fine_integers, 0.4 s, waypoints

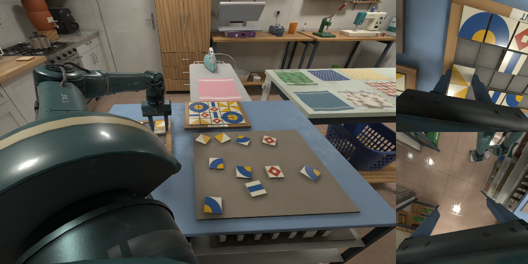R 300 -375 1241, 0 0 -100, 0 100 0, 110. L 301 670 946, -2 0 -100, -88 47 2, 48. Base. Head 55 38. Camera 79 71 1405, 45 65 -61, 82 -57 0
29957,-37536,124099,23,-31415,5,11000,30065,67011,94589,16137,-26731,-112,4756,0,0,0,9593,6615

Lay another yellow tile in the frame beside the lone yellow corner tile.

29953,-37543,124096,23,-31414,4,11000,30072,67023,94013,16124,-26749,-118,3862,0,9,1,9576,6618
